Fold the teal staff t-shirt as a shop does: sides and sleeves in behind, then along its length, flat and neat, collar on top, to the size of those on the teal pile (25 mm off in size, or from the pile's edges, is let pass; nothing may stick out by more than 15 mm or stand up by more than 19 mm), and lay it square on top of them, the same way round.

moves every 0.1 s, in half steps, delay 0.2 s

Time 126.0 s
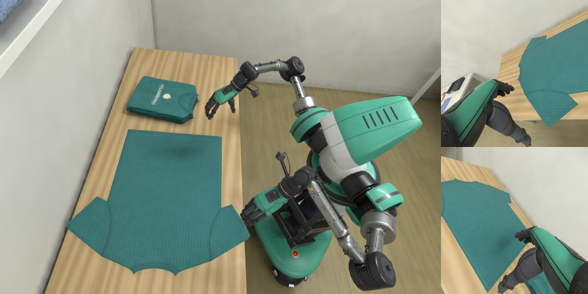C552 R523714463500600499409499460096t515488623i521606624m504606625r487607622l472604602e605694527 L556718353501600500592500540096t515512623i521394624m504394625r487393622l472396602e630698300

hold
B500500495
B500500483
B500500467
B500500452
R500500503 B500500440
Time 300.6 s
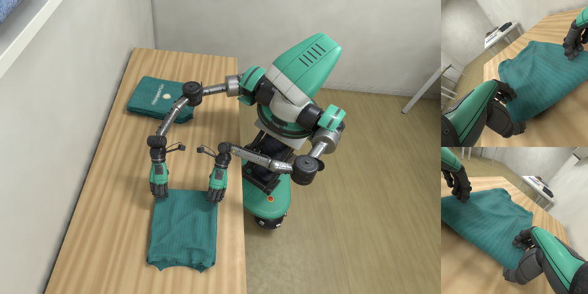C552 R468771397510599491510490401054t515512624i521581625m504582625r487582621l472584609e488726503 L517773396490599490511511599054t515488624i521419625m504418625r488418622l472416609e605717398

R498518496 L499520501
R500518497 L499520501
R501518499 L500518500
R500518500 L500518500
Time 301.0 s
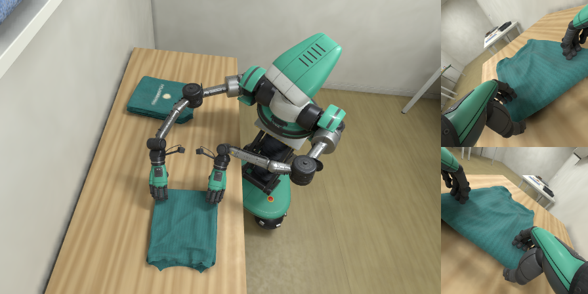C552 R468774396510599491510490401054t515512624i521581625m504582625r487582621l472584609e489728502 L516776396490599490511511599054t515488624i521419625m504418625r488418622l472416609e604719398

R500514500 L500514500
R501512501 L500512500
R499512501
L500508500
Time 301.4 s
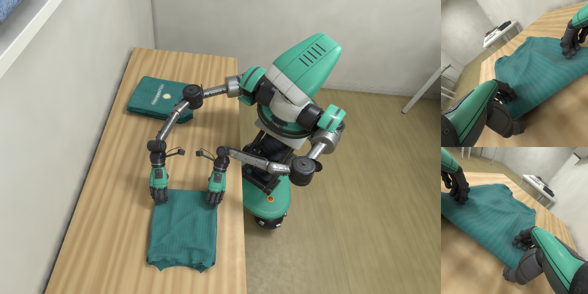C552 R468777395510599490510489401054t515512624i521581625m504581625r487582621l472584609e489729502 L516779396490599490511511599054t515488624i521419625m504419625r488418622l472416609e604721398

R500510500
Lm500500501r500500499
Rt500502500i500498500m500498501r500498500l500498500 Lt500498500i500502500m500502501r500502500l500502500
Rt500508500i500496500m500499500r500494500l500494500 L500506497t500493500i500503500m500501500r500506500l500505500
R500508497t501516498i500492499m500496500 L498506496t501484498i500508499m500504499l500505500
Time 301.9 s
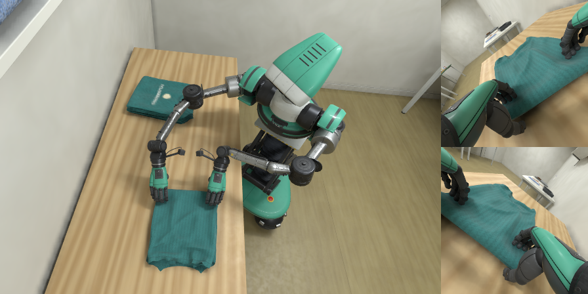C552 R468778395510599489510488401054t515512624i521581625m504581625r487582621l472584609e489729502 L516780396490599490511511599054t515488624i521419625m504418625r488418621l472416609e604721399

R500508494t502524495i500488498m500494499r500495500l500495500 L498506496t501477496i500512498m500506499r500505500l500504500
Rt500499500i500497500m500496501l500499500 L498506496t501478495i500513498m500507499r500505500l500504500
R500508497t499498501i500499500m500500501r500495500l500496500 L498506496t499508502i500500501m500502502r500502500l500501500
R500508497t500506499i500494499m500497500r500495500l500495500 L500506497t499504502i500501501m500501501r500505500l500504500
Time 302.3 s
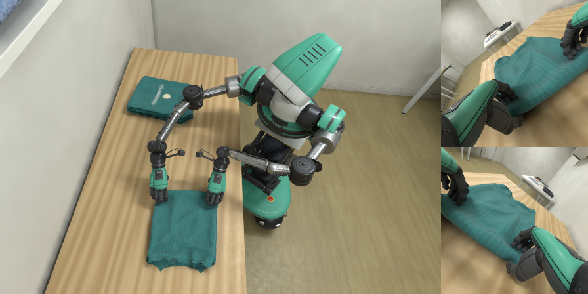C552 R468778394510599490510489401029t516531622i521573624m504576624r487576621l472577609e489729501 L516780395490599490511512599029t516469622i521427624m504423624r488423622l472422609e604721399

R501508496t502522494i500488498m500494499 L500506497t500494499i500506499m500503500r500505500l500505500
R501508496t502524493i500487498m500494499r500496500 L500506494t502481494i500510498m500505499r500505500
R500508497t501517494i499489498m500493499r500496500l500497500 L500506494t502481494i499511498m500506500r500505500l500503500
R500508497t500509497i499491498m500494500r500495500l500496500 L498506496t501487495i499509498m500505499r500505500l500503500
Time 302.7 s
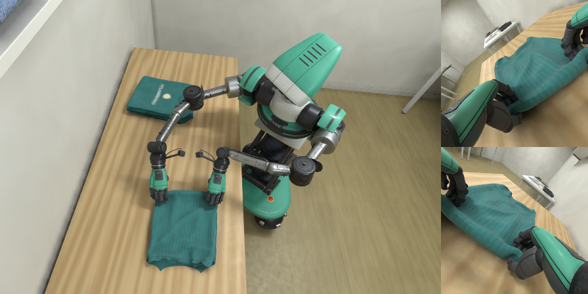C552 R468778393510599490510489401016t517538620i521567624m504572624r487572621l472573609e490729500 L516780394490599489511512599022t516466622i521432624m504427624r487428622l472427609e604721398

R500508497t500505499r500495500l500495500e501494493 L498506496t500492498m500505500r500504500l500504500
R500510497t500501500i500495499r500495500l500496500 Lt500499500i500505499m500503500r500504500
R499510499t499498502i500497500m500498501r500496500l500496500 L500506497t499503502i500503500m500501501r500504500l500503500
Rt499496502i500498500m500500501r500496500 Lt499505502i500502500r500504500
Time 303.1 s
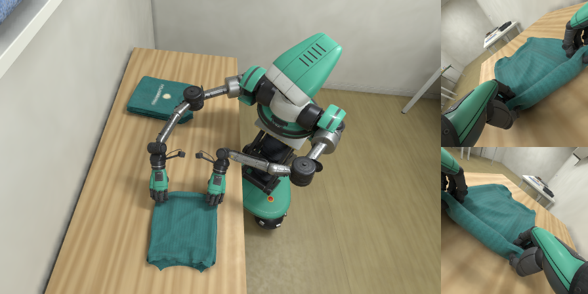C552 R468778393510599490510489401007t517543620i520563624m504567624r487567621l472568610e490729499 L516780393490599490511511599007t517456619i520436624m504432624r487432622l472431609e605722398

Rt499495503i500500501 Lt499506503i500500501m500500501l500502500
R499510501t499495502r500497500l500498500 Lt499505502r500503500
Rt499496502r500497500 Lt499504502i500499501m500499501
Rm500500501r500496500l500498500 Lr500504500l500502500
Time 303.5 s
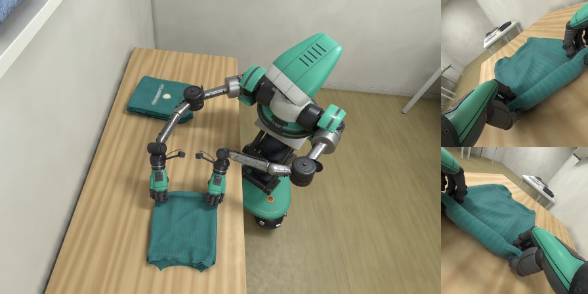C552 R468777392510599490510489401012t516537623i520562624m504566624r487565622l472565610e490728498 L516779393490599490511511599013t516462622i521437625m504432624r487434622l472434609e605721398

Rt500498500 Lt500502501
Rt500499500
Lm500500501
Lr500503499l501501500
Rt500499501
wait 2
Rr500497499l500499500
Rm500500501
Lt500501500
R499510499t499499500i501501501m500499501r500500499l500502500 L500508497t500502500m500501500r500501500l500498500
R500510497t499498500i501502501r500502500l501504500 L498508496t500503500m500502500r500499500l500497500
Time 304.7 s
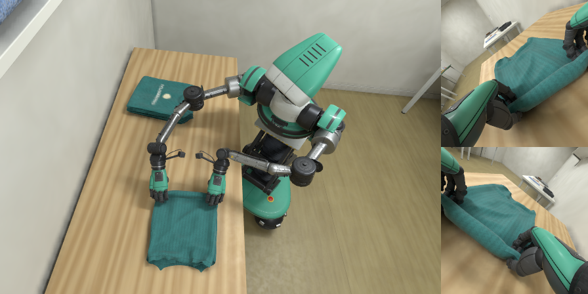C552 R468777392509599490510489401017t516532625i520562625m504565625r487562622l472562609e490728498 L516779393490599490511511599017t515467624i521437625m504433625r487436622l473437609e605721398

R500510494t499500500m500501501r500501500l501503500 L498508493t500501500m500500501r500501500l500499500
Rt500502499i500501500r500499500l501500500 Li500501500m500503501
R500510494m500500501r500499500l500499500 L498508493i500499500m500499501r500502500l500503500
R500510494i500498501m500496501r500498500l500498500 L498508493t501488497i500505499m500501500r500503500l500503500e500496500
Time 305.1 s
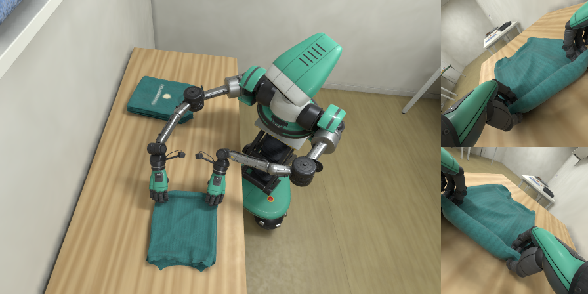C552 R468777391510599490510489401017t515531625i521562625m504564625r487562621l473565610e490728497 L516779392490599490511511599018t515469624i521437625m504435625r487437622l473435609e605722398

R500510494t500502500i500498501l500498500 L498508493t502478493i500510497m500503499
R500510494t500504500i500497500m500496500r500496500l500494500 L498508493t503474489i500513495m500505498
R500512494i500495500m500496500r500496500 L500508494i500512496r500501500l500502500
Rt500506499m500496500r500496500l500494500 L500508494t502480491m500505499r500501500
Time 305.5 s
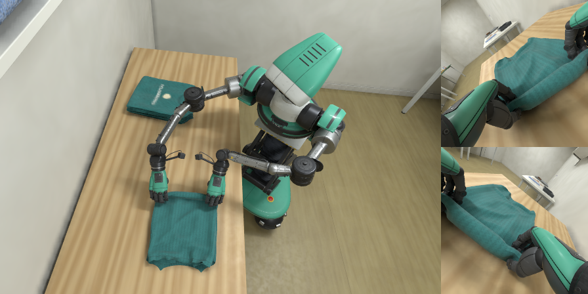C552 R468777391510599490510489401013t515531625i521559625m504560625r487560621l473562610e491728496 L516779391490599490511511599007t516461622i521441624m504438624r487440621l473438609e605721398

R501512496t500502500i500496501r500496500l500494500 L498508493
R500512497t500503499i500495500m500496501r500496500l500494500 Lt502480491i499512496r500501501l500501500
Ri500494499r500496500l500494500 Lt502479491i499512496m500504499r500501501l500501500
Ri500493498m500496500r500495500l500495499 Lm500504499l500502500
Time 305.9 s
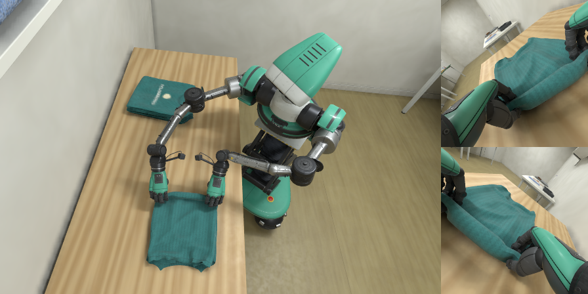C552 R468777390510599490510489401011t515530625i521554626m504557625r487555621l472554610e491728495 L516779390490599490511511599005t517460622i521442624m504440623r487442621l473440609e605721398

Rt500511497i500496498m500499499r500495500l500498499 Lt502478490i499513495m500504499r500501500
Rt502523493i499491496m500497498 Lm500505499
Rt503532488i498486494m500495497 Lr500501500
Rt503533487i498485493m500494497r501495498
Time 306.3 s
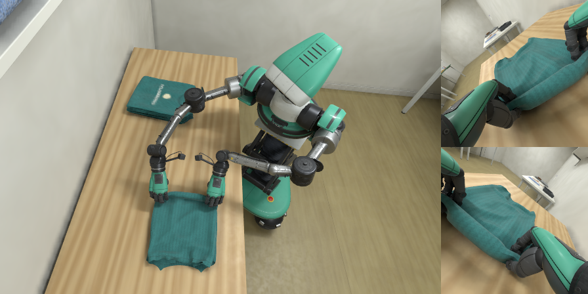C552 R468777389510599490510489401009t515529625i521551625m504555625r487551622l472549609e491728495 L516779390490599490511511599004t517460623i521442624m504440623r487443621l473442609e605721398

Ri499484493 Lt502477490l500501500
Rr502494498
Rt503530487i501483493m501494498l500499500
Li499514495r500501500
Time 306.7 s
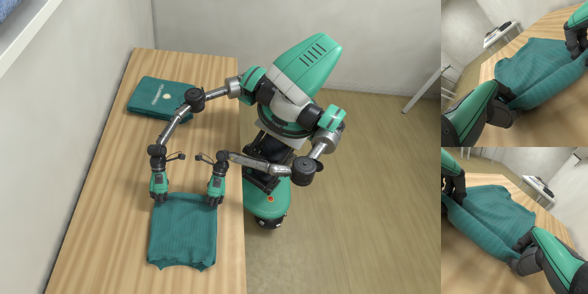C552 R469777389510599490510489401004t516534624i521552626m504553624r487550622l472550609e491728495 L516779390490599490511511599004t517460623i521442624m504441624r487444621l473442609e605721398

hold
Rt503531487i503482493
Lt502477489m500505498
Li500515495
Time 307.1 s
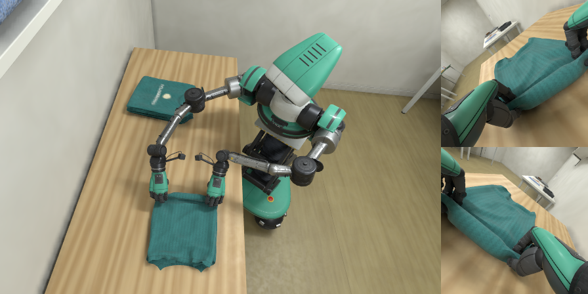C552 R469777389510599490510489401003t515534624i517552626m505552624r488548622l472549609e491728495 L516779390490599490511511599004t516460623i520442625m504441624r487444621l473443609e605721398

R499512501i502482492m500494498 L501506499
R499510501 L501504499r500502500
R499506501t503532487 L500500497t502476489l500501500
R499500501 L500496497
R499492501 L501490499m501505499
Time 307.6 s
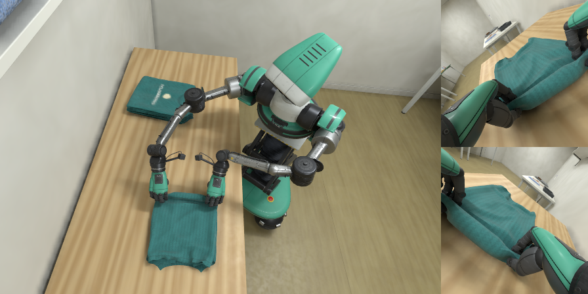C552 R469777389510599490510489401003t516533625i519551626m505552624r488548622l472549609e491728495 L516779390490599490511511599004t517460623i521442625m504441624r487444622l473443609e605721398

R497486500 L501484499
R499482499500500500500m500494497 L501478499
R500478500 L501476499t502475489i499515494m500505498r500502500l500501500
R500474500 L501476499
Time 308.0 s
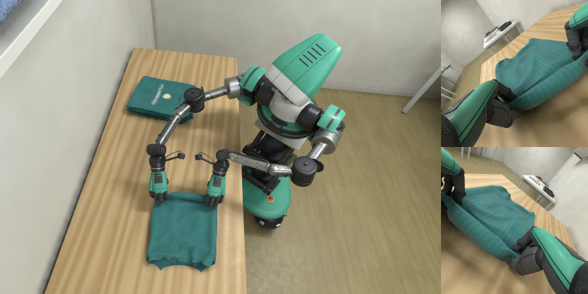C552 R468776389510599491510490401003t516534625i520552626m505552624r488548622l472549609e491728495 L516778390490599490511511599004t517460623i521442625m504442624r487445622l472444609e605720397

R499474499 L501474499
R500474497 L501474499
R500472497 L500472497i498516494
R500468497 L500470497m500506498e500480500
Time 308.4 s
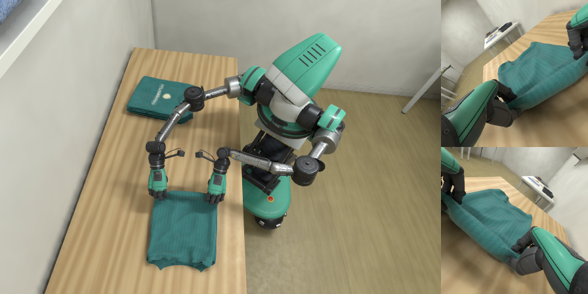C552 R468770389510599491510489401003t516534625i520552626m504552624r488547622l472549609e491726494 L516772390490599490511511599003t517460623i522442625m504442624r487445622l472445609e606718397

R500468497497500500500 L500466497497500500500
R498466496 L501466499t502475488
R498464496 L501464499
R500462494499500499500 L501464496497500500500l500501500
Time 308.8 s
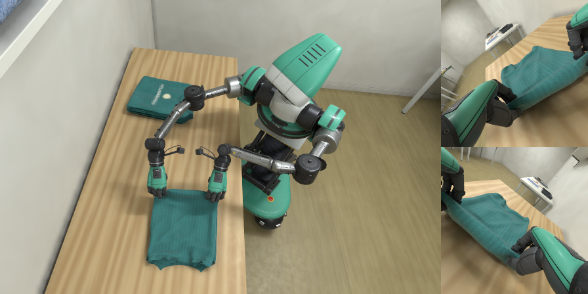C552 R468765388510599490511489401003t516534625i520552626m504552624r488547622l472549609e491723494 L516767389490599490511511599003t517460623i522442625m504442624r487445622l472445609e606714397

R500464494497500500500 L501464496
R500466494497500500500e500480497 L501466496
R500472497 L503472497
R500482500 L501482499
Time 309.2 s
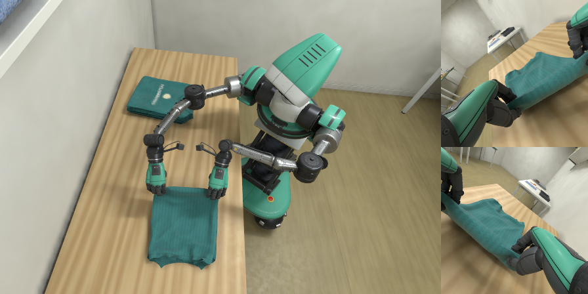C552 R468757387510599488511487401003t516534625i520552626m504552624r488547622l472549609e491721493 L516759388490599488511513599003t517460623i522442625m504442624r487446622l472445609e607711397

R500488500 L500486500499500501500
L500494500
hold
hold
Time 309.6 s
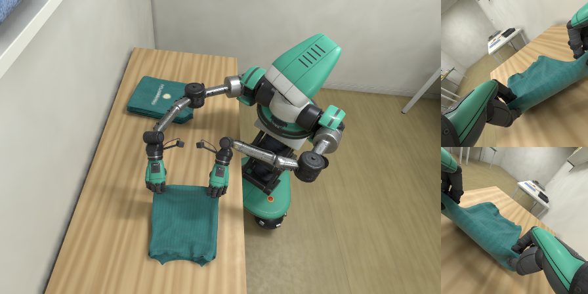C552 R468753387510599488511487401003t516534625i520552626m504552624r488547622l472549609e491718492 L516754388490599488511513599003t517460623i522442625m504442624r487446622l472446609e607710397

hold
hold
L501500501
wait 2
R500498500 Le501492501
R501488501499500501500 L501490501
R501470501e507476501 L501472501e502470510
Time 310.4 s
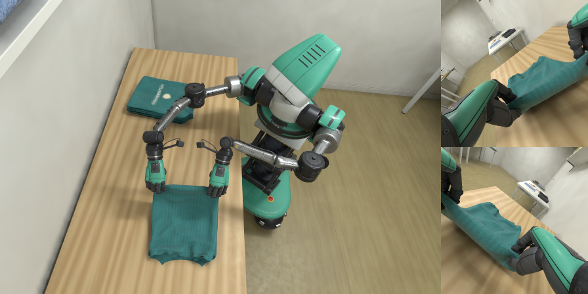C552 R468753387510599488511487401003t516534625i520552626m504552624r488547622l472549609e491718492 L516754388490599487511514598003t517460623i522442625m504442624r487446622l472446609e607710397

R500452503e514460497 L503456503499500501500e505458515
R503436503499500501500e521446492 L502438504t502474488e505446518
R504448504e522450491 L504448504e503452520
R500454500e525448488 L501454501r501502499e503450520
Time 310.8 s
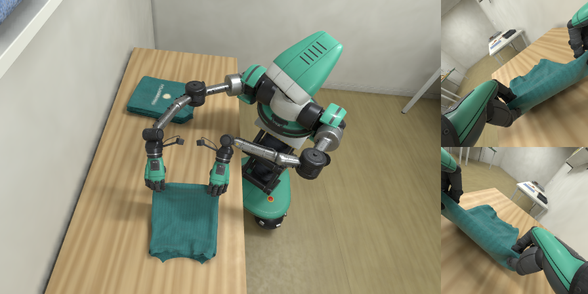C552 R467747387510599487511486402003t516534625i520552626m504552624r488547622l472549609e493713492 L516749387489599487510514598003t517460623i522442625m504442624r487446622l472446609e608704398

R499462499e524452487 L499462499e502454518
R499468499e522458488 L499468499e502460516
R500466500e524458487 L501466499e503462514
R500462500e528454482 L501462501500500500500e502458516
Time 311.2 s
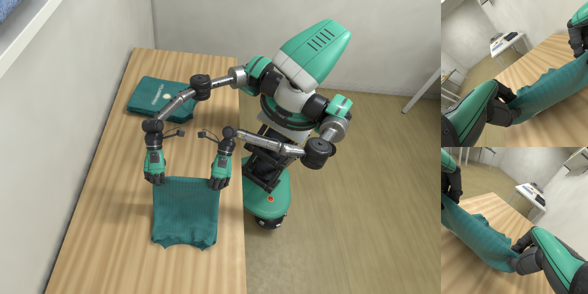C552 R468736387509599486511486402003t516534625i520552626m504552624r488547622l472549609e498703490 L516739388489598487510515598003t517460624i522442626m504442624r488446622l472446609e609694402

R500460500e533450477 L501460501e500456517
R500474500e540452469 L500472500e500458517
Re535466470 L499488499501500499500e500474511
R499502499
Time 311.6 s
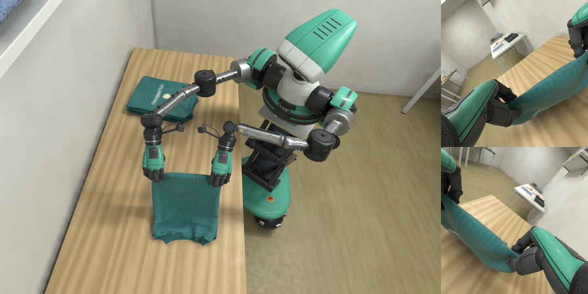C552 R468730387510599487511486402003t516534625i520552626m504552624r488547622l472549609e503693486 L516732388489599487510514598003t517460624i522442626m504442624r488446622l472446609e609685405

hold
L499496499
hold
hold
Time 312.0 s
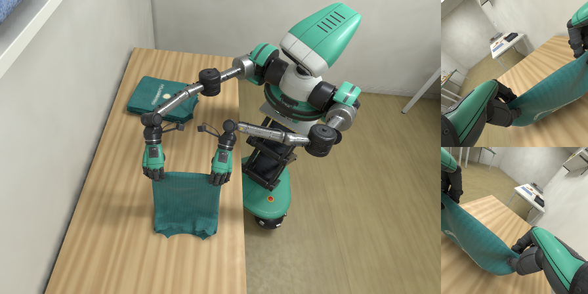C552 R468729387510599487511486402003t516534625i520552626m504552624r488547622l472549609e507690483 L516730388490599487511514599003t517460624i522442626m504442624r488446622l472446609e609682407

hold
R500496500501500499500
hold
R501498499
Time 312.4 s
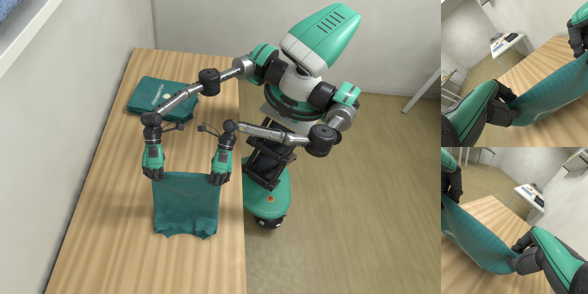C552 R468728387509599487511486402003t516534625i520552626m504552624r488547622l472549609e507690484 L516730388490599487511514598003t517460624i522442626m504442624r488446622l472446609e609682407

hold
hold
hold
hold
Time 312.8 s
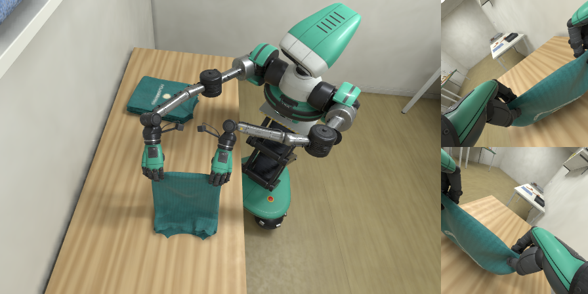C552 R468728387510599487511486402003t516534625i520552626m504552624r488547622l472549609e508689482 L516730387490599487510514598003t517460624i522442626m504442624r488446622l472446609e609682407

hold
R500496500e514492483 L501498501500498500500
R500494503500498500500e530488465 L501496501499496501500
R503490503 L501492501499496501500
R503494503 L503492503
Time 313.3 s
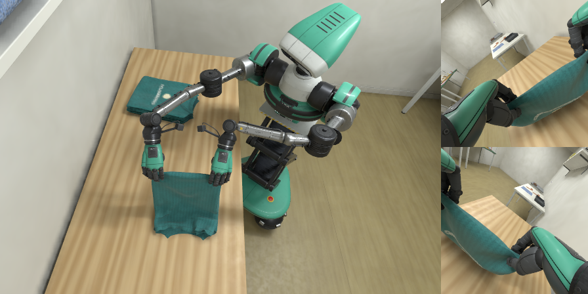C552 R467728387510599487511486402003t516534625i520552626m504552624r488547622l472549609e509689481 L516730388490599487510514599003t517460624i522442626m504442624r488446622l472446609e609682407

R500486503 L500486503
R499484504 L499482504
R500480506500500500500 L499478504
R502476504 L502476504
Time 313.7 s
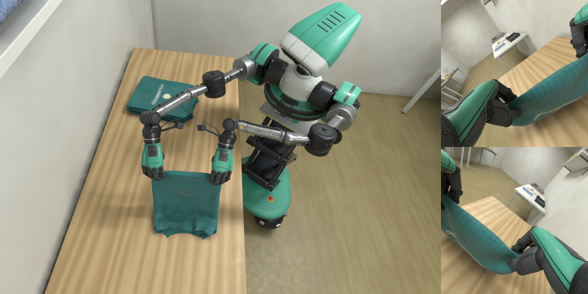C552 R468726387511599488512486402003t516534625i520552626m504552624r488547622l472549609e511688479 L516728388490599487508514599003t517460624i522442626m504442624r488446622l472446609e609681407

R502472504 L504474504
R500472506 L503472506500502500500
R500468508500502500500 L500468506
R500466508 L500466506
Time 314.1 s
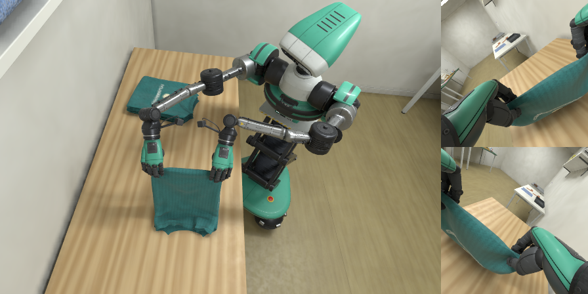C552 R468722388511599488512486402003t516534625i520552626m504552624r488547622l472549609e509687481 L516724388490599486508514599003t517460624i522442626m504442624r488446622l472446609e609679407

R500466508 L502464507
R502466507 L502464507
R502464507 L503466506500502500500
R503464508500502500500 L502466507
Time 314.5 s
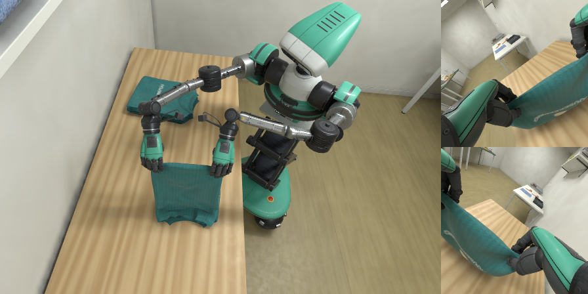C552 R467716389511599488511486402003t516534625i520552626m504552624r488547622l472549609e507685484 L516717390489599487509514599003t517460624i522442626m504442624r488446622l472446609e609676408

R503466508e490480513 L502466507
R500466508 L502466507
R500464508500502500500 L503466506500502500500
R504466507 L504464504
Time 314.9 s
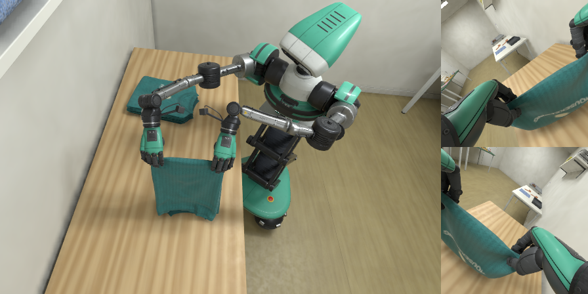C552 R468709391510599488510487401003t516534625i520552626m504552624r488547622l472549609e506682486 L517711391489599487510514598003t517460624i522442626m504442624r488446622l472446609e609674409

R506466508500502500500 L506464506500502500500
R506464508 L506466506e503478506
R507466510500502500500 L507466507500502500500
R507468510 L507466507
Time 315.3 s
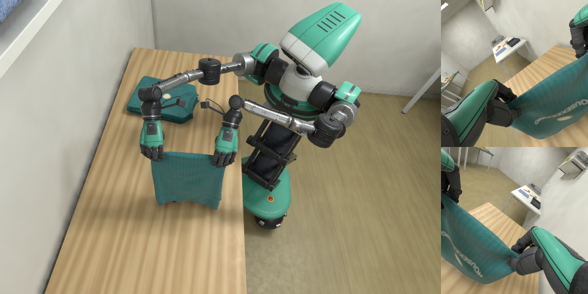C552 R468702392510599487509486401003t516534625i520552626m504552624r488547622l472549609e505678488 L517704392489599487511514598003t517460624i522442626m504442624r488446622l472446609e609671409

R507468510500502500500 L509468505500502500500
R510470510500502500500 L509472505500502500500
R512474511500504500500 L510474507500504500500
R512476514500504500500 L511474508500504500500
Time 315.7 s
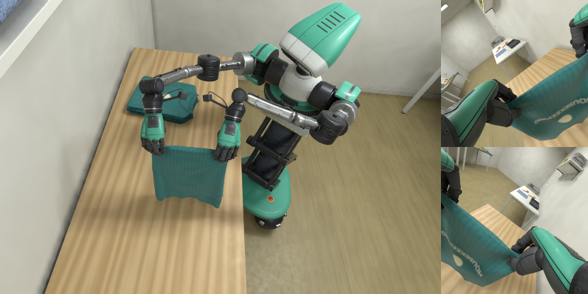C552 R469695394510599487508486401003t516534625i520552626m504552624r488547622l472549609e504676490 L518697393489599487512515598003t517460624i522442626m504442624r488446622l472446609e611667410

R515476517500506500500 L516474507500506500500
R519476521501508499500 L520476505500508500500
R525476524500510497500 L523478505500510500500
R527478523499512499500e478492551 L526478505501512499500
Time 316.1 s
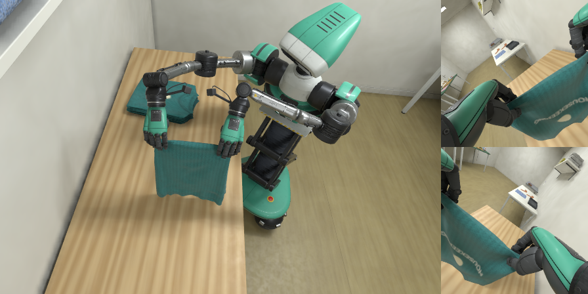C552 R472690397509599487505487401003t516534625i520552626m504552624r488547622l472549609e501675496 L521692394489599487515515598003t517460624i522442626m504442624r488446622l472446609e613665409

R530480526500514500500e483490553 L527478504501514499500
R533478529500514500500e486488550 L528478505500516500500
R535482530500514500500 L530482504500516500500
R535482530500516500500 L530482504500516500500
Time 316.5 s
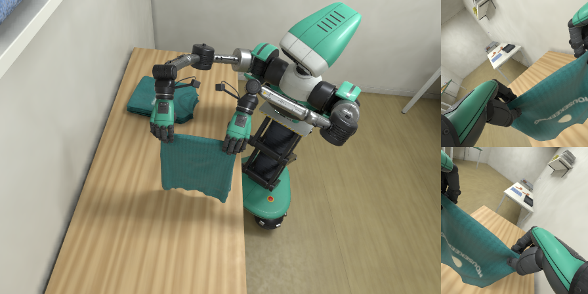C552 R477686401508599486496486401003t516534625i520552626m504552624r488547622l472549609e497673506 L525688395488599488524514596003t517460624i522442626m504442624r488446622l472446609e619664406

R535488530501516499500 L528488502500516500500
R535490530501514499500 L527490504500516500500
R536494529501514499500 L527492504500514500500
R535494528500514500500 L526494505500514500500
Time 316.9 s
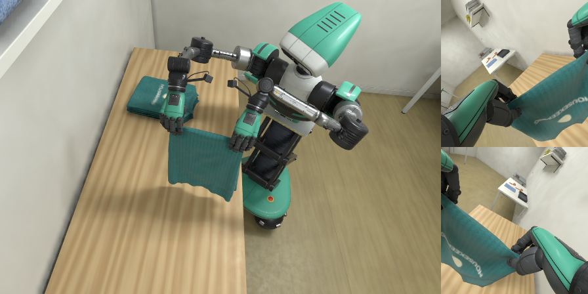C552 R483683407507599485486486402003t516534625i520552626m504552624r488547622l472549609e494672515 L531685396487599489533514593003t517460624i522442626m504442624r488446622l472446609e626663402

R533494529500514500500 L526496505500514500500e535498489
R533494529500514500500 L526496505500514500500
R536496529501514499500 L526496505501514499500
R536496529501514499500e502488527 L524496507501516499500
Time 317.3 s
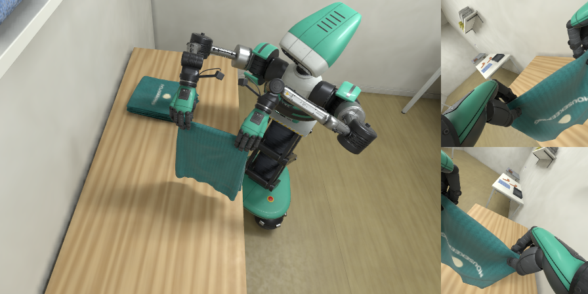C552 R491681414505599485475486404003t516534625i520552626m504552624r488547622l472549609e493672522 L536684397485598491544515589003t517460624i522442626m504442624r488446622l472446609e633664399

R536496529500514500500 L524496507500516500500
R536496529500514500500 L524496507500516500500
R535496528500514500500 L521496507500514500500
R532496525501514499500 L520498505500512500500
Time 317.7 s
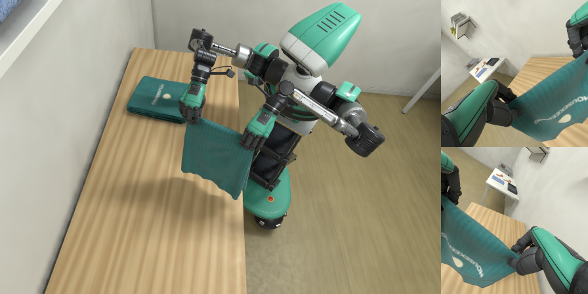C552 R498681420503599484465486407003t516534625i520552626m504552624r488547622l472549609e493670528 L541683398485599493553514583003t517460624i522442626m504442624r488446622l472446609e640665397

R527496523501512499500 L517500505500512500500
R524498521501510499500 L516498504500510500500
R523500516501508501500 L514498505501510499500i498517493
R520498514501508501500 L511498505501508499500
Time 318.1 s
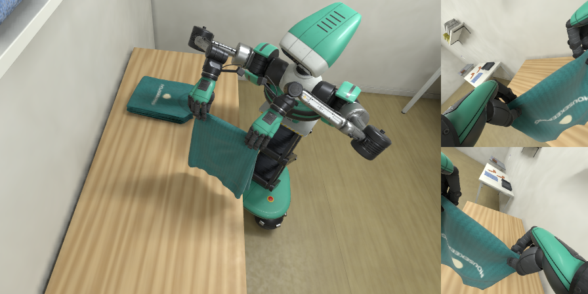C552 R504680425502599484456486411003t516534625i520552626m504552624r488547622l472549609e494670532 L545683400484599494561515578003t518460624i522442626m504442624r488446622l472446609e645667396

R516498512500506500500 L510500504500506500500
R513498510500504500500 L507498501500504500500
R507498507 L504498501500504500500
R504498504501502499500 L503498500
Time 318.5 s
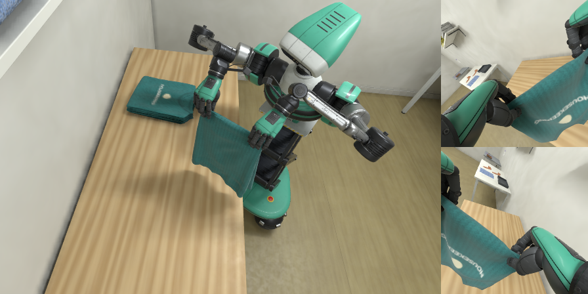C552 R508680428501599484451486414003t515534625i520552626m504552624r488547622l472549609e494669533 L548683400484599495565514574003t517460623i519441626m504443624r488447622l472446609e648668395

R503500503
hold
hold
hold
